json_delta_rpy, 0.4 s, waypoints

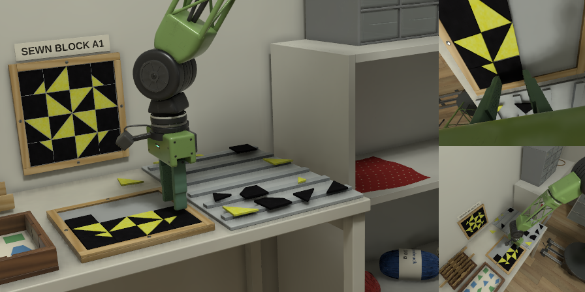R 883 144 27, 1 0 -100, 83 -55 1, 42. Base. Camera 241 1071 442, 49 -83 -27, -87 -49 -5

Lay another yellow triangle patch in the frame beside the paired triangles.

{"arm": {"position": {"x": 94.9, "y": -57.3, "z": 4.3}, "rotation": {"roll": 0.4, "pitch": 0.3, "yaw": -24.8}, "grip": 0.41}, "base": {"forward": 0.1, "left": 0.0, "turn_left": 0.0}}
